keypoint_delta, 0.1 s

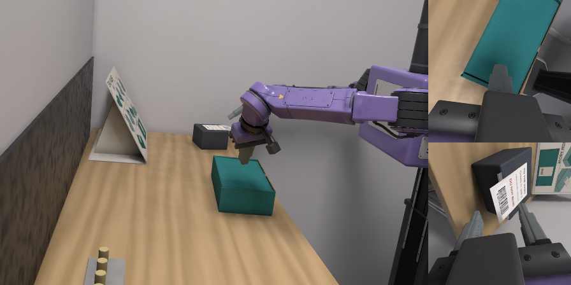R 134 411 1921, -76 64 -11, -61 -76 -20, 59. L 121 359 1251, -4 84 54, 91 -19 36, 0. Base. Camera 507, 3 25 97, 99 -11 0

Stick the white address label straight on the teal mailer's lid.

R478500494500501498500501497 L499500500 B500500500
